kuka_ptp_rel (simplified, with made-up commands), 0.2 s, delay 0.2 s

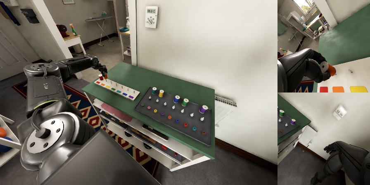R joints -66 76 93 125 87 -81 21, 375 -426 284, 0 0 -100, 100 0 0, 81, tips 13 -10 103, 18 89 104, 3 90 105, -11 90 102, -24 88 86. L joints 97 85 -114 64 89 -39 16, 463 691 96, 0 -1 -100, -84 -55 0, 23, tips 12 -21 104, 20 -57 105, 5 -56 105, -8 -36 47, -18 -35 43. Torso joints 740. Base. Head 38 46. Camera 115 51 562, 55 43 -72, 61 -79 0

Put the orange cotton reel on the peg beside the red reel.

L: PTP_REL {A1 -0.03, A2 -0.03, A3 0.00, A4 -0.06, A5 0.06, A6 0.02, A7 -0.05}
L: GRIP(8.2)
